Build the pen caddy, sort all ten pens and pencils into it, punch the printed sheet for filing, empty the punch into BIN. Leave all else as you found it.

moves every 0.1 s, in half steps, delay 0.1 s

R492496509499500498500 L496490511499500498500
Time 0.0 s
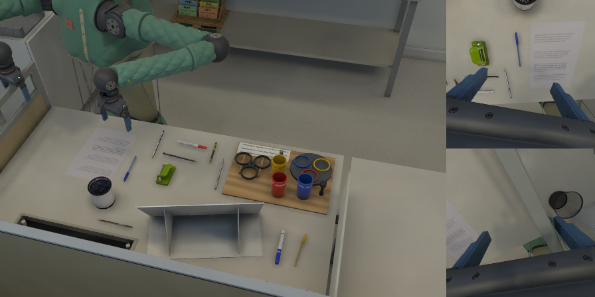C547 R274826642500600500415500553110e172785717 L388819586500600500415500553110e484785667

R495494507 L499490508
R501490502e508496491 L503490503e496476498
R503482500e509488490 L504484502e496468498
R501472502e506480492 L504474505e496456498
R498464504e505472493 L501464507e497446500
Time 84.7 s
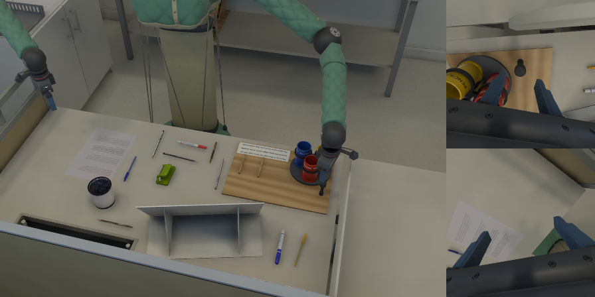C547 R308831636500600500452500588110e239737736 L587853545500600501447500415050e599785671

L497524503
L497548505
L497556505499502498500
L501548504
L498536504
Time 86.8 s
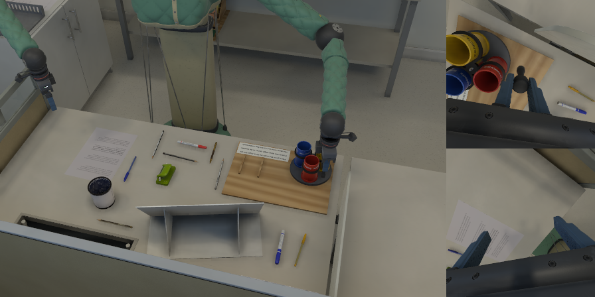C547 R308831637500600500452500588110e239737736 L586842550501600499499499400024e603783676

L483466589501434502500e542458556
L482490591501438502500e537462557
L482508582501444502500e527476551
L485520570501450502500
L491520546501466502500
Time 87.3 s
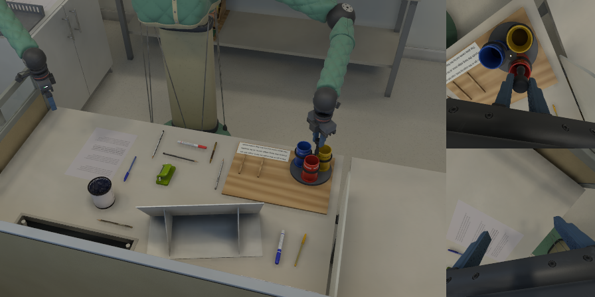C547 R308831637500600500452500588110e239737736 L581834572500600500556500417024e615770694

hold
L499498506
hold
hold
hold
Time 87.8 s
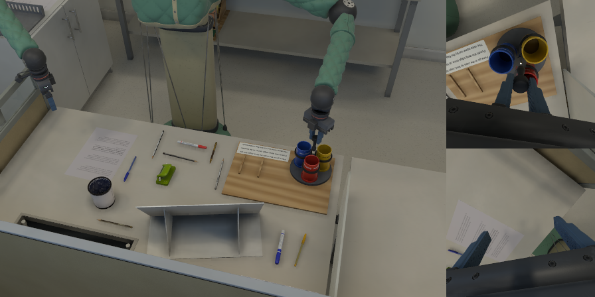C547 R308831636500600500452500588110e239737736 L580837577499600500568501427024e617769698

hold
L498496504
L498496504
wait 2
L500514503500498497500
L500534503499498496500
L498538504
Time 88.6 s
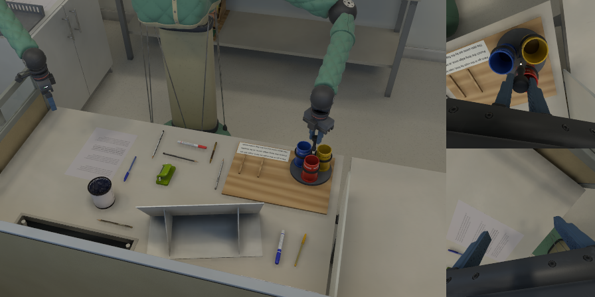C547 R308831637500600500452500588110e239737736 L580838577500600501568501427024e616770698

L500530503
L500524503
L500516503
L498506504
L498500504500508500500
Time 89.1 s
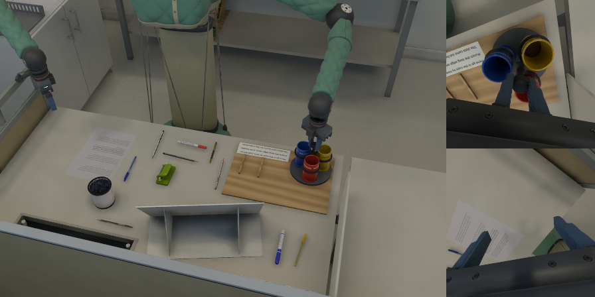C547 R308831637500600500452500588110e239737736 L580847577501600500569499427024e614775698

L498498504500548500500
L498498504502588499500
L498498504502606499500
L498498504502612499500
L498498504503610500500
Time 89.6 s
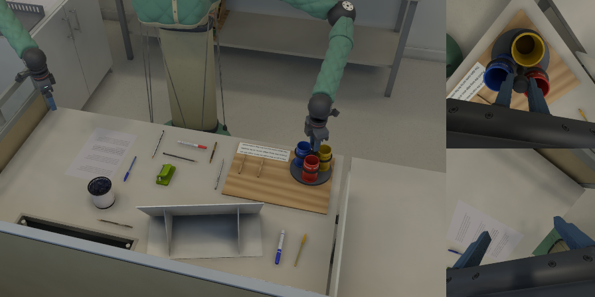C547 R308831637500600500452500588110e239737736 L580847577501600500530500405024e616770697

L498498504503612500500
L498498504503610500500
L498498504503612500500
L498498504504610499500
L498498504504612499500
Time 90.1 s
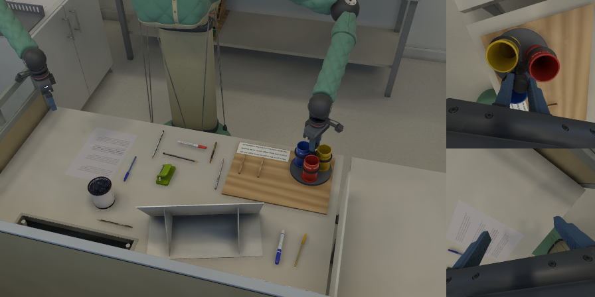C547 R308831637500600500452500588110e239737736 L580848577501600499425500434024e618763695

L499498506503610497500
L499498506502612499500
L499498506503608497500
L498498504503612497500
L498498504502612499500
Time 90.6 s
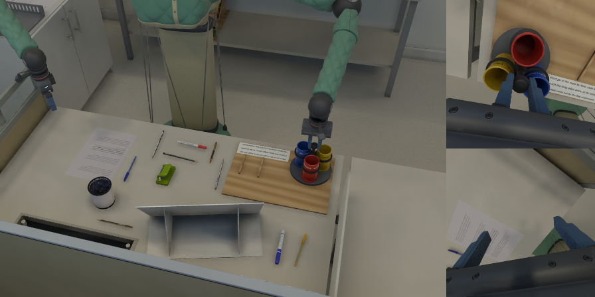C547 R308831637500600500452500588110e239737736 L580848577501600500405501532024e619759693

L498498504502612499500
L499498506502610499500
L499498506502612499500
L498498504503610500500
L498498504504612499500
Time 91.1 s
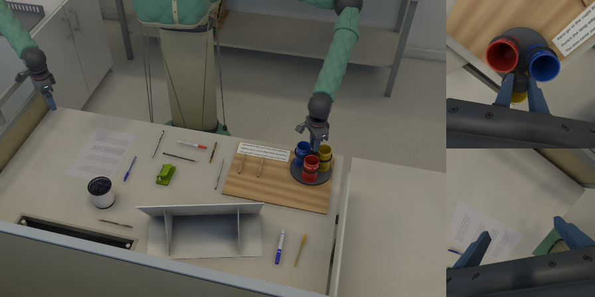C547 R308831637500600500452500588110e239737736 L580848577501600499481501598024e619755692

L498498504502612499500
L498498504503610500500
L500498503504612499500
L501498504504612499500
L501498504503612497500
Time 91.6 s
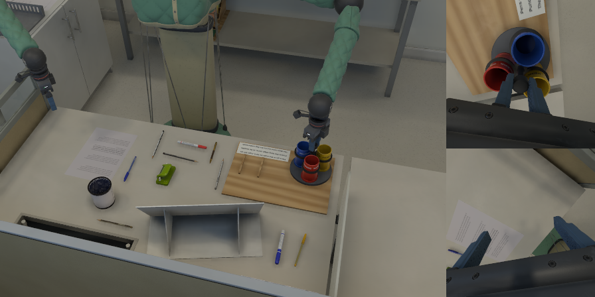C547 R308831637500600500452500588110e239737736 L580848577501600499568500574024e619754692

L500498503502602499512
L500498503502564499500
hold
hold
hold
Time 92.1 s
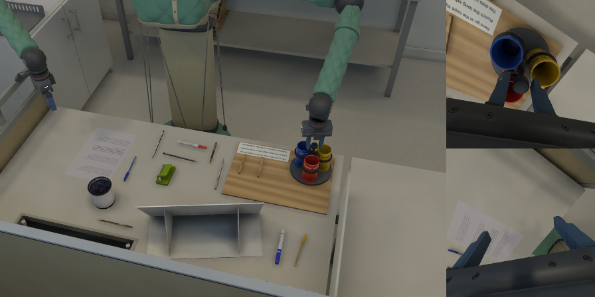C547 R308831637500600500452500588110e239737736 L580848577501600500600499500036e619753691

hold
L498494504499454498500
L500494503499410498500
L500496503499396498500
L498496501497390500500
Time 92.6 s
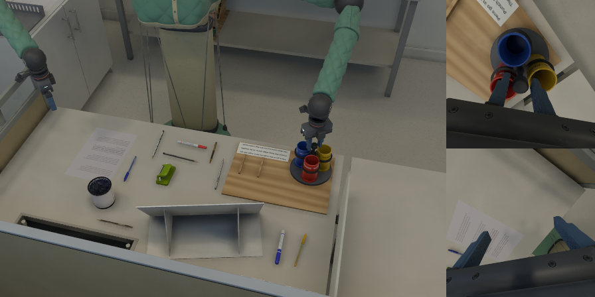C547 R308831637500600500452500588110e239737736 L580848578502600500591498542036e619753691

L498496501497390500500
L500498503498390501500
L500496503500390500500
L497496503499392498500
L497496503499392498500
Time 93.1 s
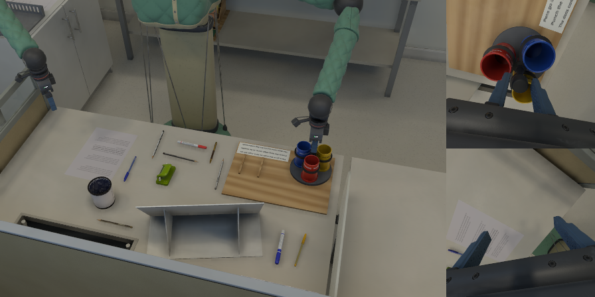C547 R308831637500600500452500588110e239737736 L580848578501600501510499600036e619755692

L500496503497394500500
L500498503497394500500
L500496503499392498500
L500496503500392500500
L500496503497392500500
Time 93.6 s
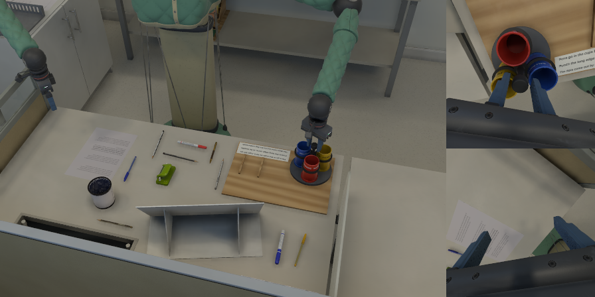C547 R308831637500600500452500588110e239737736 L580848578502600500427501568036e619758693

L500496503497394500500
L497496503498394501500
L497496503500390500500
L500496503499390498500
L500496503497392500500
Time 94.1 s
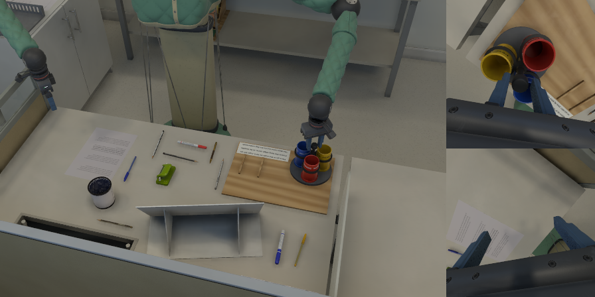C547 R308831637500600500452500588110e239737736 L580848577501600501407501463036e618762694

L500498503497394500500
L500498503499390498500
L500496503499390498500e490530498
L498496504497392500500
L500494503497394500500
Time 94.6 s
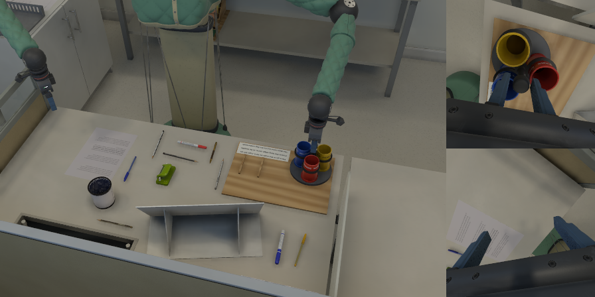C547 R308831637500600500452500588110e239737736 L580848578502600500484501401036e617766695

L500496503500392500500
L498498501500392500500
L498498504497392500464
L498496504497426500500
L500496503499470498500
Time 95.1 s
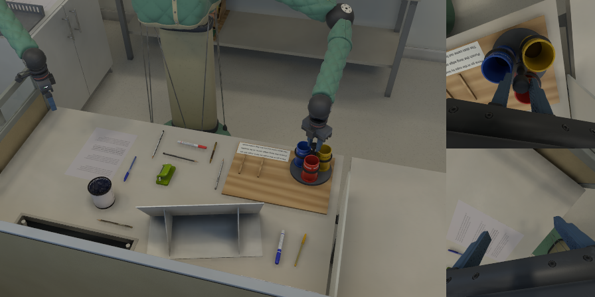C547 R308831636500600500452500588110e239737736 L580848578501600500574499433025e615774698

hold
hold
hold
hold
L498496504500548500500
L498496504502596499500
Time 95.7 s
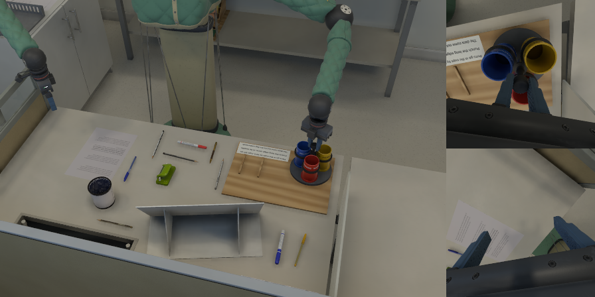C547 R308831637500600500452500588110e239737736 L580848578501600500575499434024e614776698

L498496504502610499500
L498496504503608500500
L498496504503608500500
L498496504503608500500
L498496504503606500500
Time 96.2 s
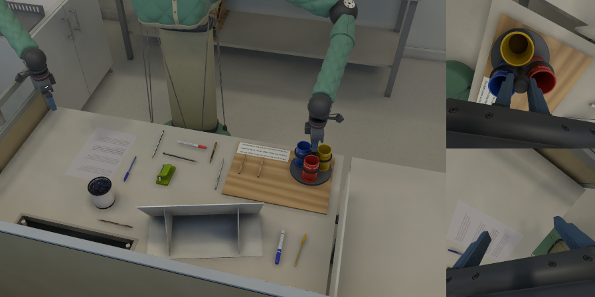C547 R308831637500600500452500588110e239737736 L580848577502600500491500400024e617767696

L498496504503610500500
L498496504504610499500
L498496504504608499500
L498496504504608499500
L499496506503608497500
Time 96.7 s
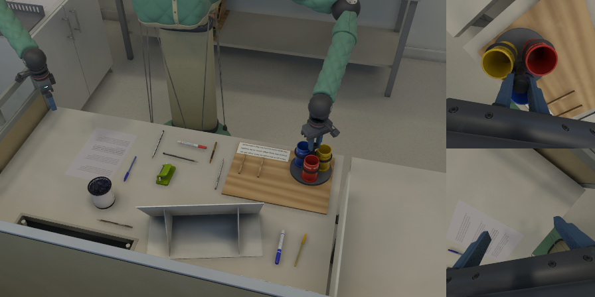C547 R308831637500600500452500588110e239737736 L580848577501600500407500464024e618762694

L499496506503608497500
L498496504503608497500
L498496504502610499500
L498496504502608499500
L498496504502608499500
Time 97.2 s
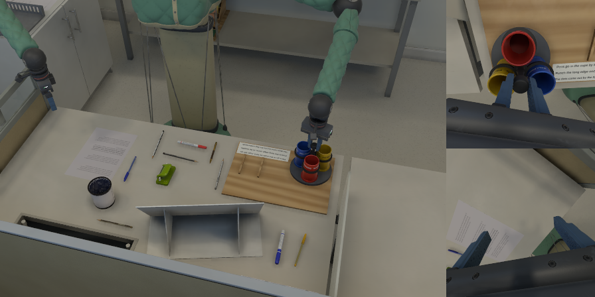C547 R308831637500600500452500588110e239737736 L580848577501600500422501562024e619758693

L500496503502606499500
L500496503502608499500
L500496503502608499500
L500496503502610499500
L498496504503606500500
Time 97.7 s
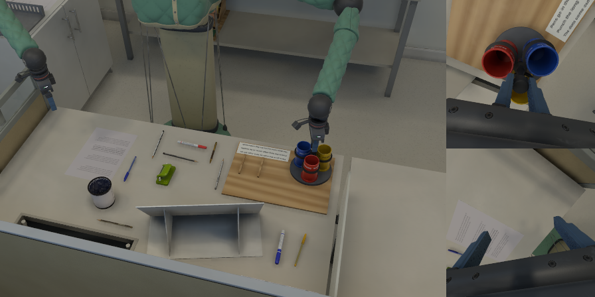C547 R308831637500600500452500588110e239737736 L580848577501600500512500599024e619756692

L498496504503608500500
L500496503503610500500
L500496503503608500500
L500496503503608497500
L500496503502604499512
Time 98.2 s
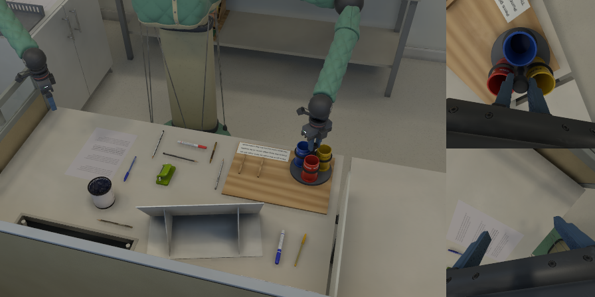C547 R308831637500600500452500588110e239737736 L580848577500600500591500542024e619754691

L500496503502572499500
L500496503500526497500
hold
hold
L498496504500500500500
hold
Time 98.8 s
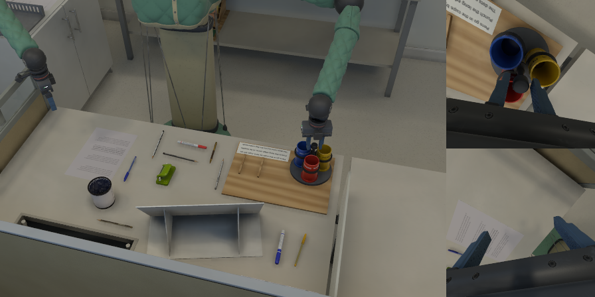C547 R308831637500600500452500588110e239737736 L580848577501600500600499500036e620753691

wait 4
L498496501
hold
hold
L500496503500454500500
L500496503499410498500
L500496503499394498500
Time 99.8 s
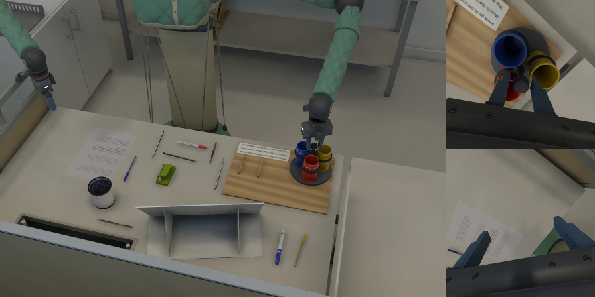C547 R308831637500600500452500588110e239737736 L580848577501600500597499524036e619753691

L498496501497390500500
L498496501497390500500
L500496503499392498500
L500496503500394500500
L497496503498394501500
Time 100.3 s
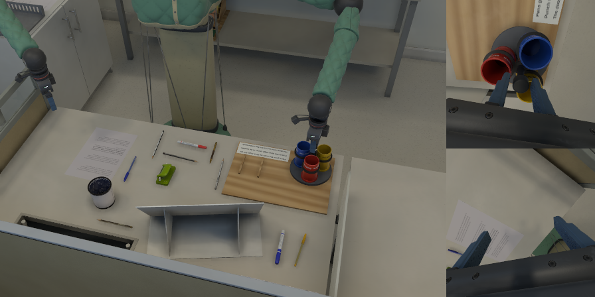C547 R308831637500600500452500588110e239737736 L580848577502600500530499595036e619755692

L497496503497392500500
L500496503499390498500
L500498503499392498500
L500496503499394498500
L500496503497392500500
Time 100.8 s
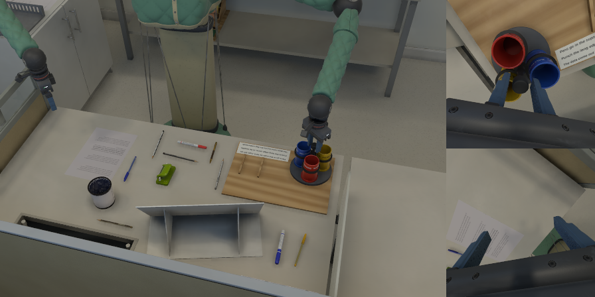C547 R308831637500600500452500588110e239737736 L580848577502600500434501575036e619758692

L500496503497392500500
L498496501497390500500
L497496503498394501500
L498496504500394500500
L500496503499392498500
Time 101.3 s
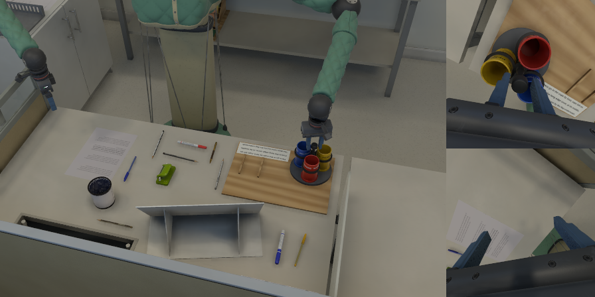C547 R308831637500600500452500588110e239737736 L580848577501600500401501483036e618761694

L500496503497392500500
L500498503497392500500
L500498503499390498500e489530496
L500496503500394500500
L500494503497394500500
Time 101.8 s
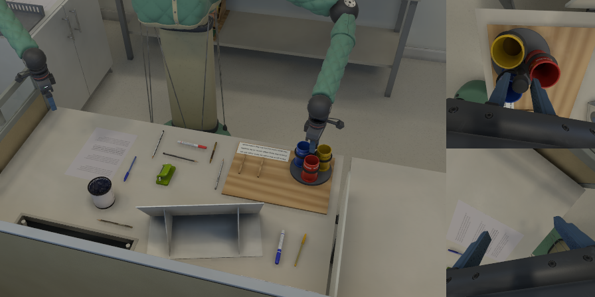C547 R308831637500600500452500588110e239737736 L580848577502600501464501407036e617766695

L498496504497392500500
L498498504497394500500
L498496501499390498500
L498496501499392498464
L500496503499424498500
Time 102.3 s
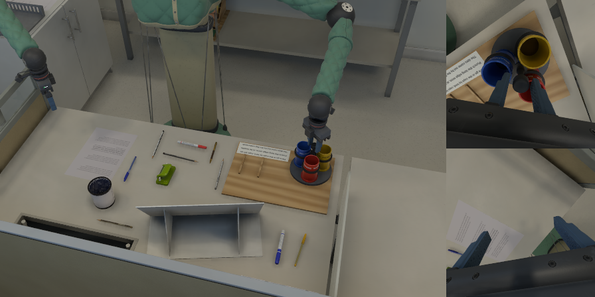C547 R308831637500600500452500588110e239737736 L580848577501600501561500421036e615773697

L500496503500470500500
hold
hold
hold
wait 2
L500498503500548500500
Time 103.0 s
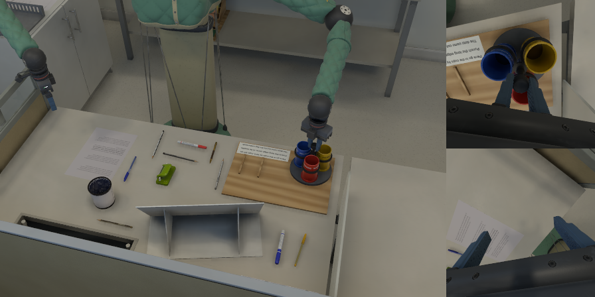C547 R308831637500600500452500588110e239737736 L580848577502600501578499437024e614776698

L500498503500594500500
L500498503500608500500
L500498503501608502500
L500498503503608500500
L500498503503608500500
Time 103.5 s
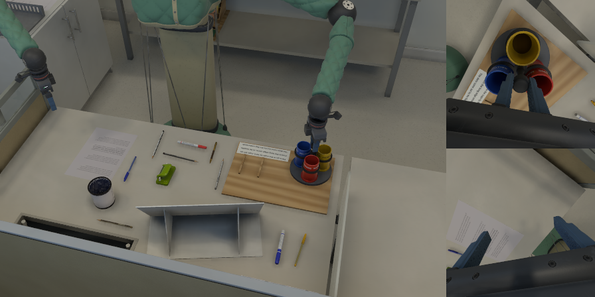C547 R308831637500600500452500588110e239737736 L580848577501600500513500401024e616770696

L500498503503610500500
L500498503503608500500
L500498503504608499500
L500498503503608497500
L500498503502608499500
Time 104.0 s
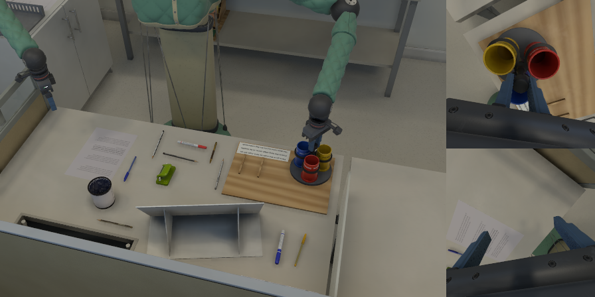C547 R308831637500600500452500588110e239737736 L580848577501600500415501447024e618763695

L500498503502606499500
L500498503502608499500
L498498501502608499500
L498498501502608499500
L498498501502610499500
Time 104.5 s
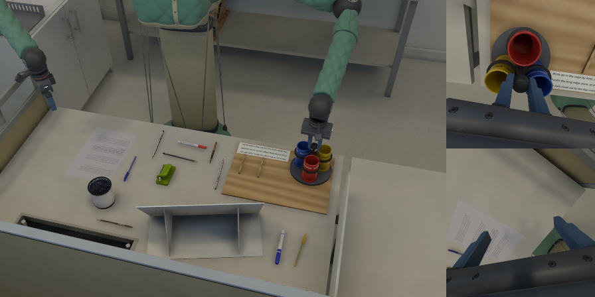C547 R308831637500600500452500588110e239737736 L580848577501600500410500544024e619759693

L498498501502608499500
L498498501500606500500
L498498501500608500500
L497498503502606499500
L498498504502608499500
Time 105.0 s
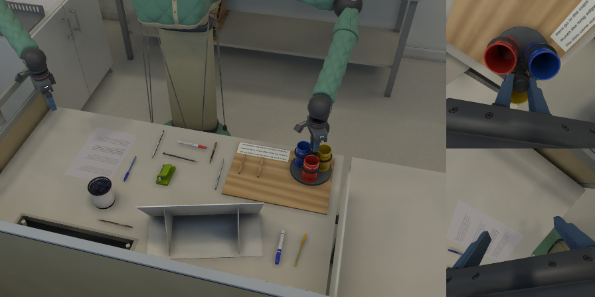C547 R308831637500600500452500588110e239737736 L580848577501600500491500600024e619757692

L497498503503610500500
L497498503503610500500
L498498504503608500500
L498498504503610500500
L498498504504608499500
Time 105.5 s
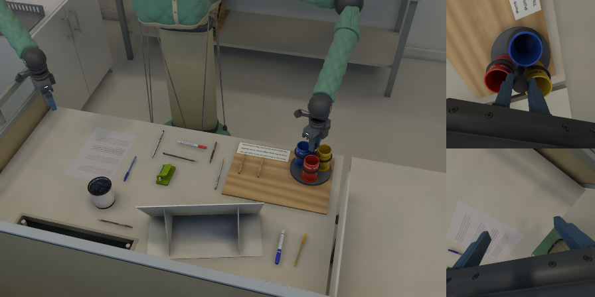C547 R308831637500600500452500588110e239737736 L580848577501600499574500567024e619754691

L500498503503604497512
L500498503502568499500
L500496503502528499500
hold
hold
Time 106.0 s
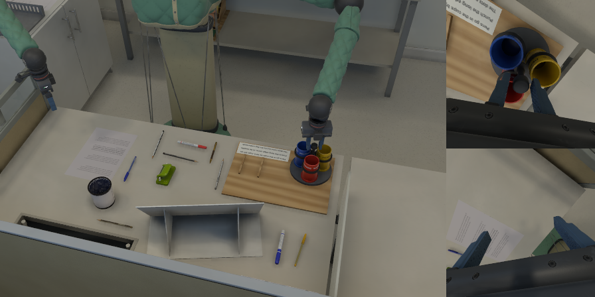C547 R308831637500600500452500588110e239737736 L580848577501600501600499500036e619753691

hold
hold
L500496503499454498500
L498496501497410500500
L497498503497396500500
L498498504499394498500
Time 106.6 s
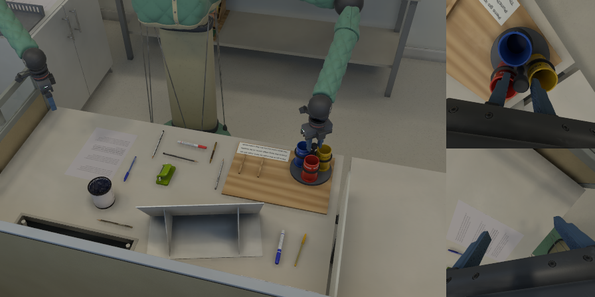C547 R308831637500600500452500588110e239737736 L580848577501600500591499542036e619754691

L500496503499390498500
L498496501498390501500
L498496501498392501500
L500496503499392498500
L500496503499392498500
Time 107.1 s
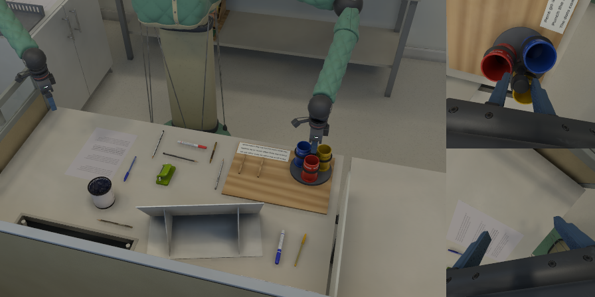C547 R308831637500600500452500588110e239737736 L580848577501600501511499599036e619756692

L498496504497392500500
L498496504499394498500
L500496503499392498500
L498496501497392500500
L500498503497392500500
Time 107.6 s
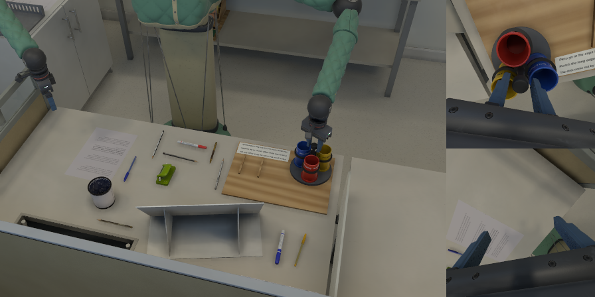C547 R308831637500600500452500588110e239737736 L580848577502600500420501560036e619758693

L500496503498394501500
L500496503498392501500
L500496503499394498500
L498498504499390498500
L498496501497390500500e491524495
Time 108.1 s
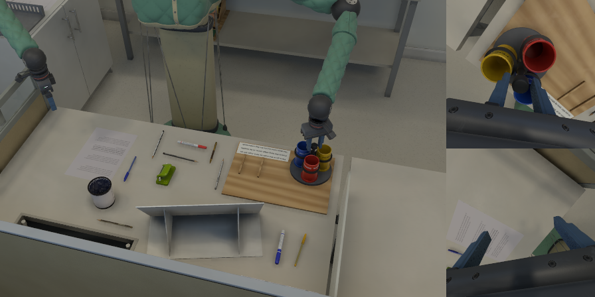C547 R308831637500600500452500588110e239737736 L580848577502600500407502463036e618762694

L500496503497392500500
L500496503499392498500
L498498504500394500500
L498496501497394500500
L500496503497390500500
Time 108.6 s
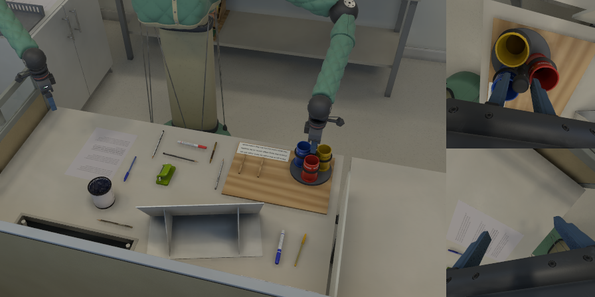C547 R308831637500600500452500588110e239737736 L580848577501600501483501402036e617766695

L498496504497390500500
L500496503497390500500
L500496503499390498464
L500498503500424500500
L498496501500468500500
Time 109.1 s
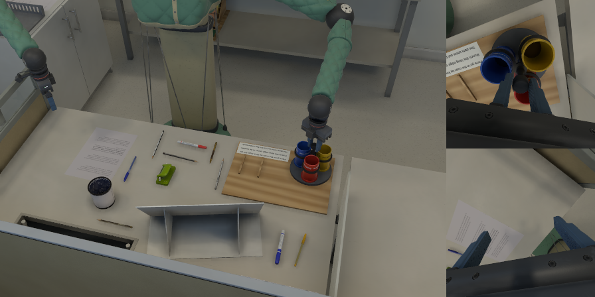C547 R308831637500600500452500588110e239737736 L580848577501600500574499433025e614774698

hold
hold
hold
L500496503500548500500
L500496503501596502500
L500496503503612500500
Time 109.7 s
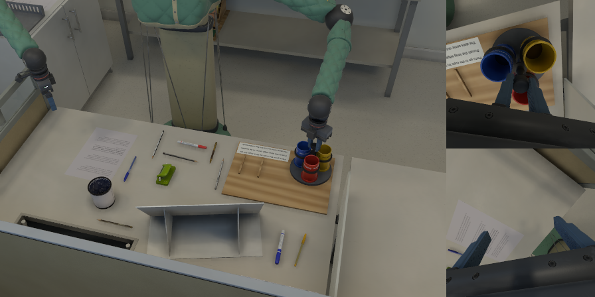C547 R308831637500600500452500588110e239737736 L580848577502600500569499427024e614775698

L498496504503610500500
L498496504503608500500
L500496503503610500500
L500496503503608500500
L500496503503608500500
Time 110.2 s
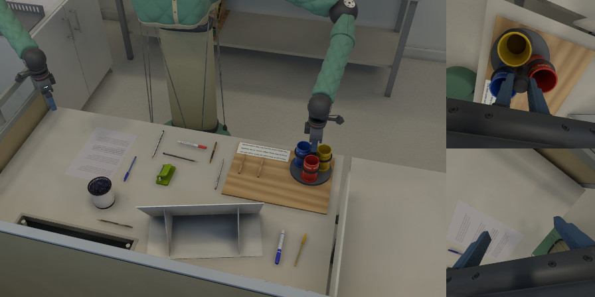C547 R308831637500600500452500588110e239737736 L580848577501600499482500402024e617766696

L500496503504608499500
L500496503503608497500
L500496503503610497500
L500496503503608497500
L500496503502608499500
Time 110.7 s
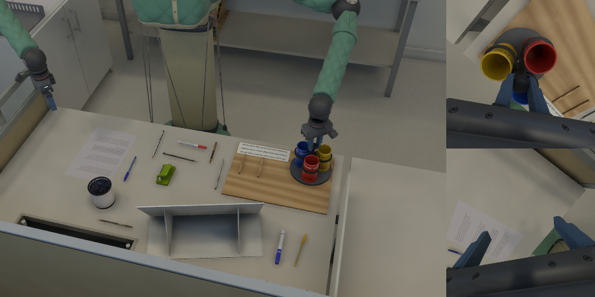C547 R308831637500600500452500588110e239737736 L580848577500600500403500474024e618761694

L500498503502608499500
L500498503500608497500
L500496503500608497500
L498496501502608499500
L498496501502608499500
